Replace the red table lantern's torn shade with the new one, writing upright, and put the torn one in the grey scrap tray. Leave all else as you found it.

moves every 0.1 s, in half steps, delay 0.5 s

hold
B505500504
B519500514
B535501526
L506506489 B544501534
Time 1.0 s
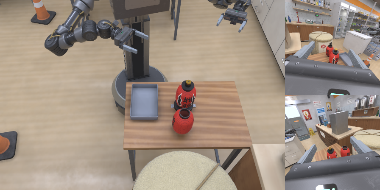C555 R495710471588507454454494411110e376733498 L610716509448507415415508553110e631745618

R509506486 B543501533
B531501523
hold
R490492518
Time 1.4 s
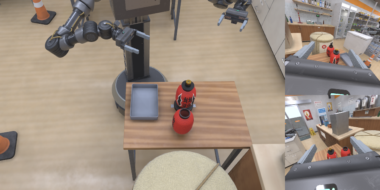C555 R499709469589506456456494410110e378733494 L613715509450507414414508551110e631745617

hold
L495496502
hold
hold
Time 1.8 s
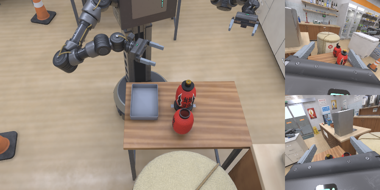C555 R517711452593508463464495407110e393733469 L626717501457507410410507544110e634745614

hold
hold
hold
hold
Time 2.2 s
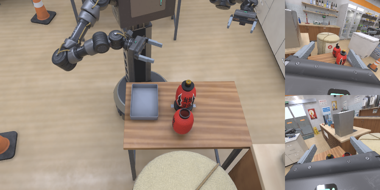C555 R514710455593507463463494407110e393733469 L624715504457507410410508544110e634745614

hold
R514518503513492506500 L481508483498510506500
R523536508526484511500 L455514465497520509500
R532550507534480518500 L424518444497532514500
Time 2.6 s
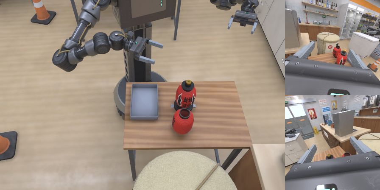C555 R514710455593507463463494407110e393733469 L625716504457507410410508544110e634745614

R530558504535482522500 L407518432498540512500
R527560503534486529500 L395514430497546509500e510510391
R520562503533488533460 L389512434497548503500e506506377
R513562500530494536460 L382508442495552496500
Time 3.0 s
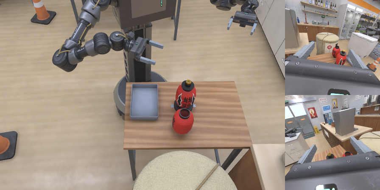C555 R516711455593510466466498406110e393732468 L623716502453505412412506547110e634746613

R508562496527500539460 L380506448495552490500
R501562490522506539460 L378508456495554484500
R498558482517510542470 L378512460497554478460
R491556478513516543500 L376520466497558467460
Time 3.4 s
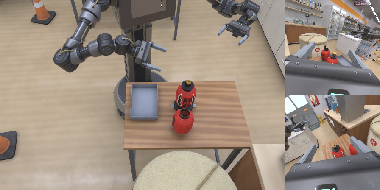C555 R522723456593531481475515404110e398726462 L605720489432500427427502568110e636748598

R486550474509522541500e558438472 L379528471495558458460e496398353
R483546471506526538500e553424474 L385542477493558447461e491372355
R479540468502528537500e550412477 L396554481492554438500e479354359
R476532464499530534500e553410482 L418568480491550429500e461338368
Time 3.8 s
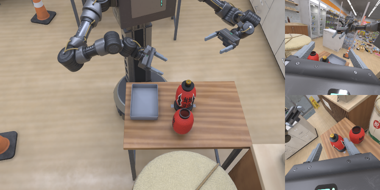C555 R523735455582555488470525408068e407717456 L582721480411504455455508589110e637745573

R471528460495534532500e557408488 L439580475489546420500e439326377
R469522460494536530500e558410492 L469586468489536416500e425326394
R469518460491536526500e562414498 L490586461486530411500e402334403
R480508472492526516500e544442500 L516578455483522409500e386344420
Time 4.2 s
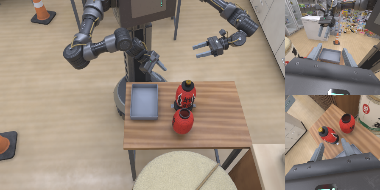C555 R521744449563575482451520415056e418706450 L560728474405529490495518598059e636728544

R489504488 L535566448481516409500e371362432
R496500499499502502500 L547548444479508413500e368390446
L551530444481504421500e374428454
L536514462487500447500e416464473
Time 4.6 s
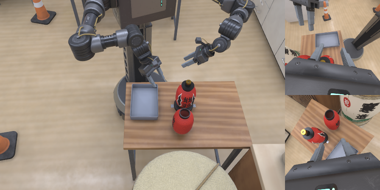C555 R515750442541585468431506428056e428690448 L549743469432572511533517593056e625697521

hold
L506504500
L503504503498500499500
L499502502
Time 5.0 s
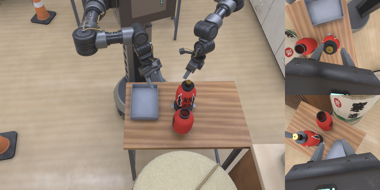C555 R513750439533586462425500434056e433682448 L555753460477597506548506588056e603671507

hold
hold
hold
L497516503500508500486
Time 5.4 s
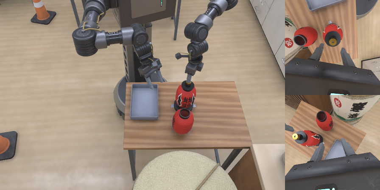C555 R513750439533586463425500434056e433682448 L560755455500600500548500587056e592666504

L494532506500516500500
L492548506502524501500
R500500500 L495550502500526500500
L497548501499524502500
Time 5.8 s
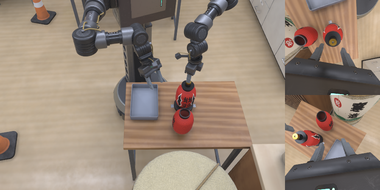C555 R513750439534586463425500434056e433682448 L559755455500600500549500587056e592666504

L499538502499520502500
L502520501
L500508500
hold
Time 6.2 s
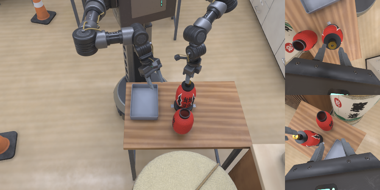C555 R513750439534586463425500434056e433682448 L558760456500600500556500583042e592669503

L498500499500500500460
L500498500500500500460
L500498500500500500460
L499498502500500500465
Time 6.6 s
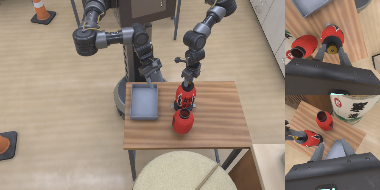C555 R514750439534587463425500434056e433682448 L558768456499600500567500575042e592673502

L500500500
hold
L500500500500492500500
L500500500500454500500
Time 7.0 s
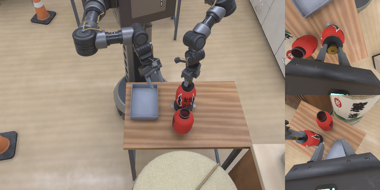C555 R513750439534586463425500434056e433682448 L558768456499600500567500574035e592673501

L500500500500410500500
L500498500500380500500
L500500500500374500500e506512500
L500500500500372500500
L500500500500372500500e500500500
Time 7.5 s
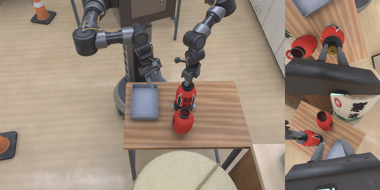C555 R513750439534586463425500433056e433682448 L558768456500600500564500576029e592673501

L500500500500372500500e500500500
L500500500500374500500e496496499
L500500500500374500500e498496499
L500500500500374500500
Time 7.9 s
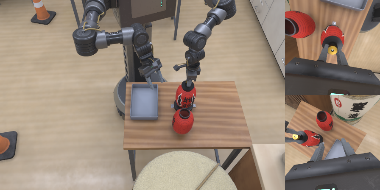C555 R514750439534587463425500434056e433682448 L558768456500600500495500600027e593677501

L500498500500372500500e498500499
L499498502500374500500e500500500
L499498502500374500500e497490501
L499498502500374500500
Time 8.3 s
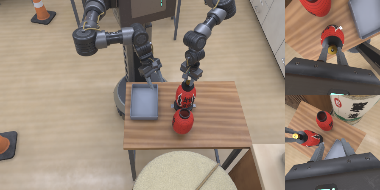C555 R513750439534586463425500434056e433682448 L558768456500600500423500564027e593677501

L499498502500374500500e496500499
L499498502500372500500e498500499
L499498502500372500500e494496498
L499498502500372500500e496496499
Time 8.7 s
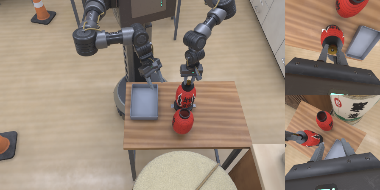C555 R514751439534587463425500434056e433682448 L558767456500600499400500496027e593677501

L499498502500374500500e498498499
L497498501500374500500e498500499
L497498501500374500500e500502500
L498498499500374500500e496500499
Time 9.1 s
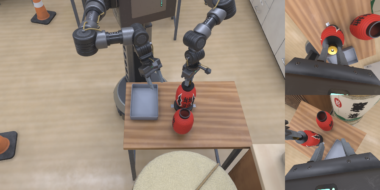C555 R514750439534587463425500434056e433682448 L558767456500600500444500417027e593677501

L498498499500374500500e498500499
L498498499500374500500e498498499
L500498500500374500500e502500501
L500498500500374500500e500500500
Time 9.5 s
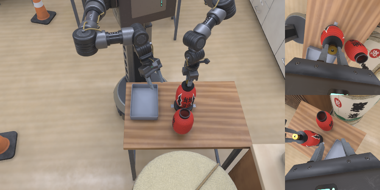C555 R514750439534587463425500434056e433682448 L558767456501600500524500403027e593677501

L500498500500374500500
L500498500500382500500e506514500
L500498500500420500500
L500498500500462500500
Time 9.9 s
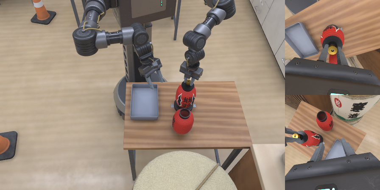C555 R514750439534586463425500433056e433682448 L558767456500600500587500451027e593677501

hold
hold
hold
L500498500500500500511
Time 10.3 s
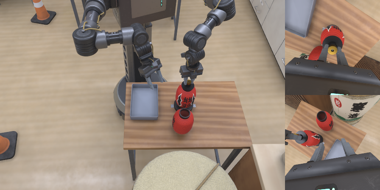C555 R513750439534587463425500434056e433682448 L558767456500600501598500520027e593678501

hold
hold
hold
L499500502500526500500
L500502500500570500500
